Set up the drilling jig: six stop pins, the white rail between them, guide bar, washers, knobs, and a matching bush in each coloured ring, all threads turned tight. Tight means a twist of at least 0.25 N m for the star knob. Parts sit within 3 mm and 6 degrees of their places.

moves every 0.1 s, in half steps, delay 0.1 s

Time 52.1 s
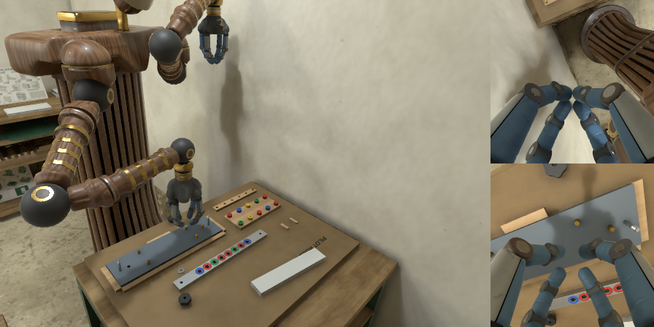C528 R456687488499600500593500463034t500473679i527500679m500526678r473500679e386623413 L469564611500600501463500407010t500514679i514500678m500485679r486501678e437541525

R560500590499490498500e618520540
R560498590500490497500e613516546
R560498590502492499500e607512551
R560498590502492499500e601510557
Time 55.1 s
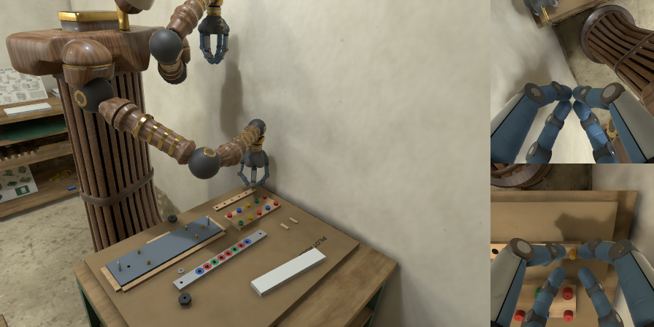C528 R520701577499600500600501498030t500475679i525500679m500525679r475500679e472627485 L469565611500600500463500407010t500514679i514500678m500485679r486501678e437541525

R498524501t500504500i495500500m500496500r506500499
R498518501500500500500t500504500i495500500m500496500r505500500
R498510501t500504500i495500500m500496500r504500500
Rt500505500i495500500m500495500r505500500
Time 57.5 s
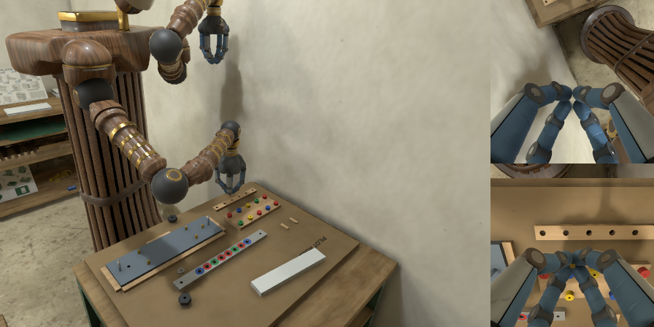C528 R491691542501600501600499498004t500488678i512500679m500512678r488500679e451628449 L469564611499600500463500407010t500514679i514500678m500485679r486501678e437541525

R432500421e423496428
R434500420e418492431
R435500421e412490433
R433500422e405490438
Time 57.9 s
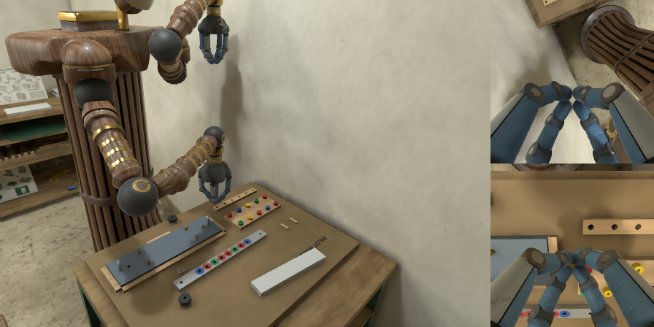C528 R475691521501600501600499498004t500488678i512500679m500512678r488500679e428627429 L469564611499600500463500407010t500514679i514500678m500485679r486501678e437541525

R433500422e400484442
R435500421e397476444
R435500421
R433500422
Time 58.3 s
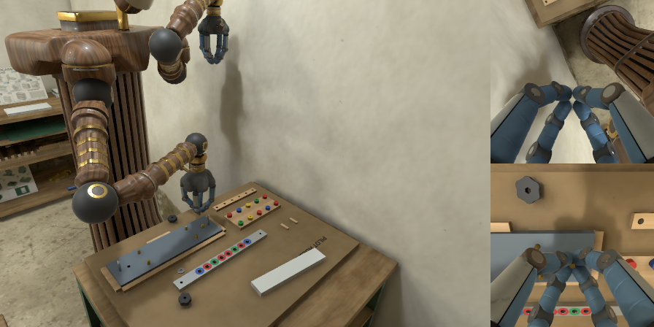C528 R460691503501600500600499498004t500488678i512500679m500512678r488500679e403623416 L469564611499600500463500407010t500514679i514500678m500485679r486501678e437541525

R433498422
R433498422
R435498424e376454476
R436498423e377448484
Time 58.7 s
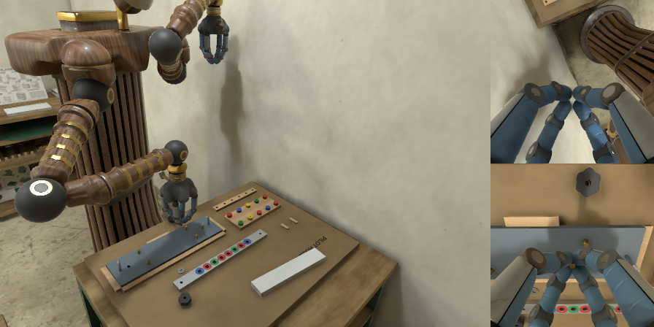C528 R445691485501600500600499498004t500488678i512500679m500512678r488500679e375615409 L469564611500600500463500407010t500514679i514500678m500485679r486501678e437541525

R436498423e371448493
R433500422e372448504
R433498422
R435498424
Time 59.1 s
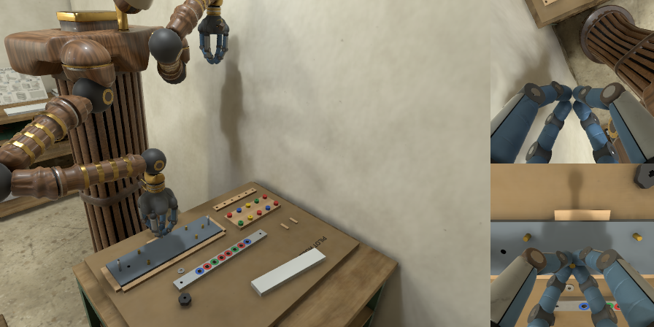C528 R433691469500600500600500498004t500488678i512500679m500512678r488500679e353606409 L469564611500600500463500407010t500514679i514500678m500485679r486501678e437540525

R435498424
R437500424
R440504428e413448534
R453514445e450444519
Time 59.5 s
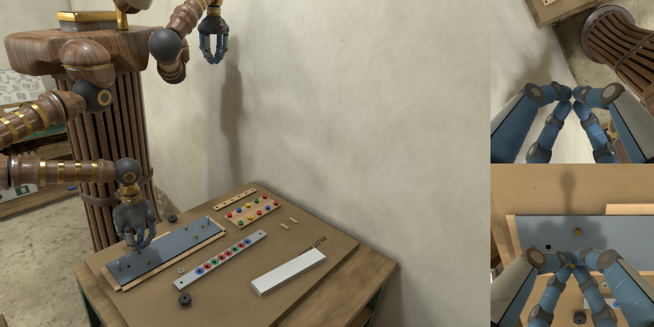C528 R418692452500600500600500498004t500488678i512500679m500512678r488500679e327595416 L469564611500600500463500407010t500514679i514500678m500485679r486501678e437541525

R470520465e482452506
R485512483e496474501
Re502490499
hold
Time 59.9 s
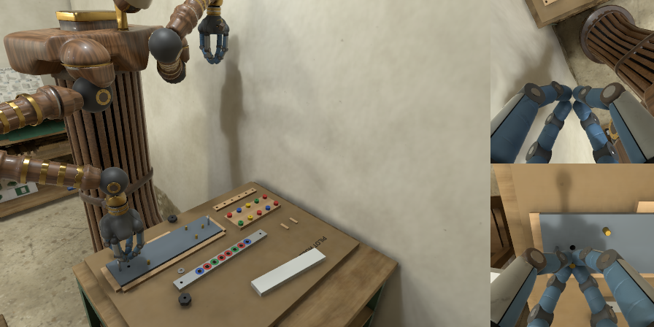C528 R412695444500600500600500498004t500488678i512500679m500512678r488500679e320585419 L469564611500600501463500407010t500514679i514500678m500485679r486501678e437540525

R500498503
hold
R498506504e505496496
R499512506e516488491
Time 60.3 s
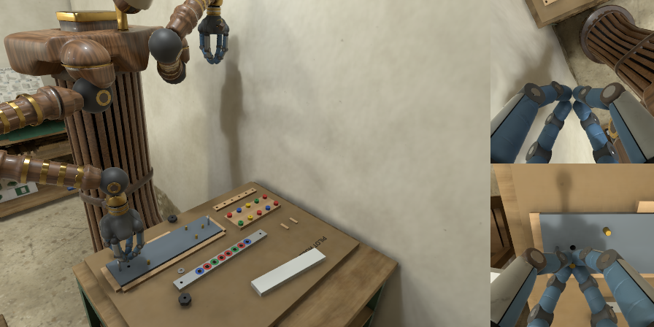C528 R412695445500600500600500498004t500488678i512500679m500512678r488500679e320585418 L469564611500600501463500407010t500514679i514500678m500485679r486501678e437541525

R501518504e522482486
R500522503e519494491
R498516501
R498512504
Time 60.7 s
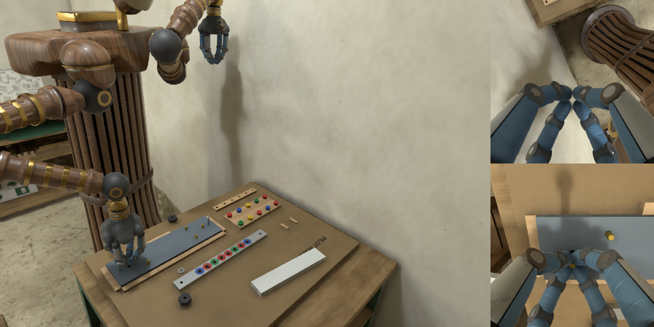C528 R413700445500600500600500498004t500488678i512500679m500512678r488500679e324583416 L469564611500600501463500407010t500514679i514500678m500485679r486501678e437541525

R498514504
R500516503
hold
hold
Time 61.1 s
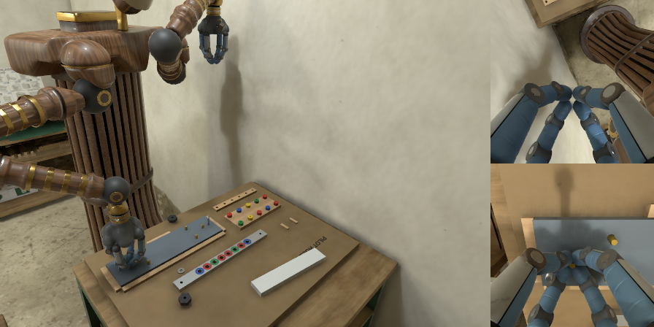C528 R412703445500600500600500498004t500488678i512500679m500512678r488500679e324586416 L469564611500600501463500407010t500514679i514500678m500485679r486501678e437541525

R498498501
hold
Rt500507496i488499493m500490494r512500493
R500500503t500502499i496500498m500497498r504500498
R500502503t500499500i501500500m500501500r499500500
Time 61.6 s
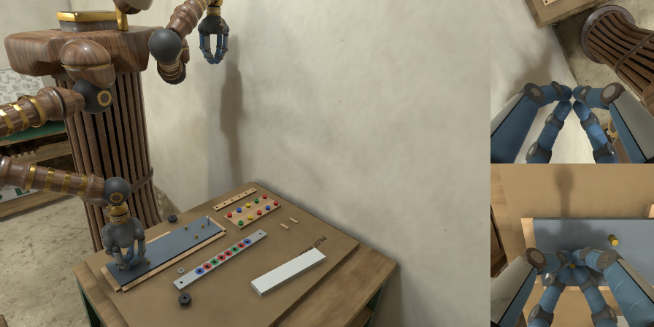C528 R412703445500600500600500498005t500488678i512500679m500513678r488500679e324586416 L469564611500600501463500407010t500514679i514500678m500485679r486501678e437541525

R500502503t500499500i501500500m500501500r499500500
R500496503t500498500i501500500m500501500r498500500
R498482504t500498499i502500499m500502499r498500499
R500468503t500495499i507500499m500505499r494500499
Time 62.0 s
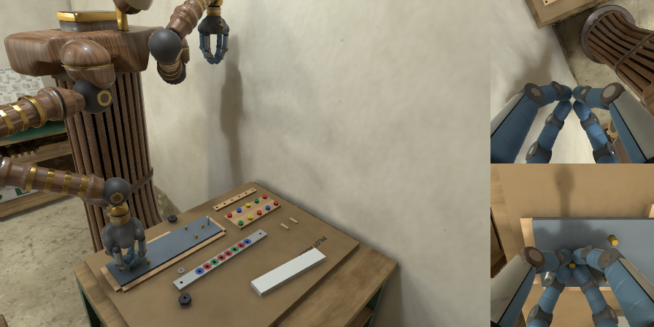C528 R413703445500600500600500498009t500486679i514500680m500515679r486500679e324586416 L469564611500600501463500407010t500514679i514500678m500485679r486501678e437541525

R507454502t500489500i512500499m500511500r489500500
R522448503t500485501i516500501m500516501r484500501
R554454505500502500500t500483501i517500501m500519501r482500501
R582464504t500482500i518500500m500519500r481500500
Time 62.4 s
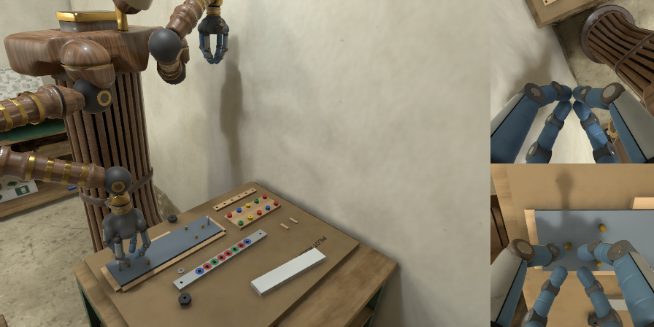C528 R416693445500600500600500498034t500473679i527500679m500526678r474500679e325580415 L469564611500600501463500407010t500514679i514500678m500485679r486501678e437541525

R598478505500502500500t500482500i518500500m500519501r481500500e599508462
R601492506500504500500t500482500i519500500m500519501r481500500e604514466
R602498507t500482500i519500500m500519500r481500500
R600496509499504498500t500483500i519500500m500519500r482500500
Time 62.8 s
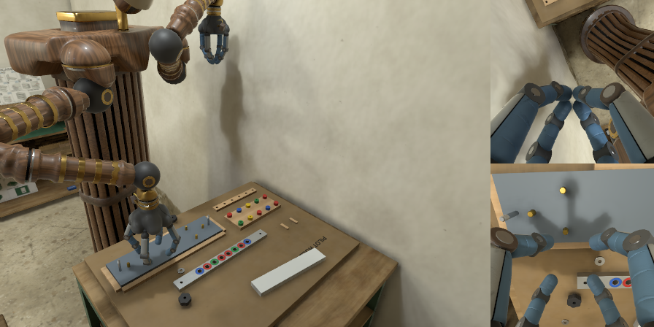C528 R438690446499600500600501495080t500450679i548500679m500549679r451500679e346582408 L469565611500600501463500407010t500514679i514500678m500485679r486501678e437541525

R599496507m500513500r487500500
R599498507499502498500e597516491
R601498506499502498500e599516497
R601498506499504498500e596516502
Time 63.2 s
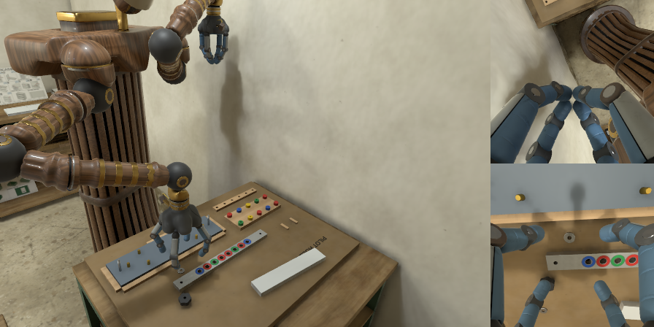C528 R464689447499600500600501493109t500436679i564500679m500565679r436500679e375587404 L469564611500600501463500407010t500514679i514500678m500485679r486501678e437541525

R601498506e591514506
R601498506500502497500e590518511
R600496509500502497500e591516516
R599496507499504498500e591514520
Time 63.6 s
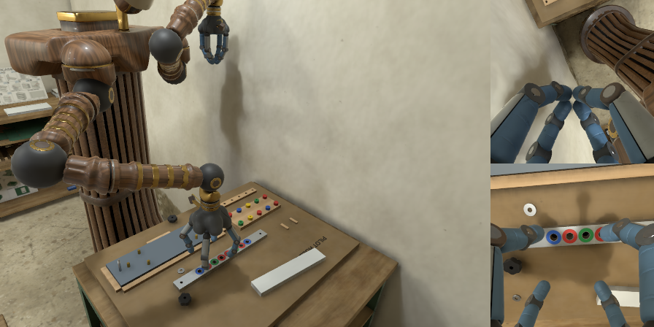C528 R487689448499600501600501491109t500436679i564500679m500565679r436500679e396590407 L469564611500600501463500407010t500514679i514500678m500485679r486501678e437541525

R601498506e589514524
R601498506499502498500e587514528
R601498506499502498500e588510532
R599498507498504497500e586510536
